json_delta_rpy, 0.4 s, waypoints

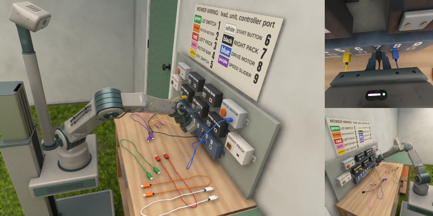R 697 -94 907, 66 0 -75, 1 -100 0, 17. Base. Camera 197 -908 1562, 29 83 -48, 95 -29 7

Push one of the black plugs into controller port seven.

{"arm": {"position": {"x": 1.0, "y": -0.2, "z": 0.8}, "rotation": {"roll": 0.0, "pitch": -0.4, "yaw": 0.1}, "grip": 0.27}}
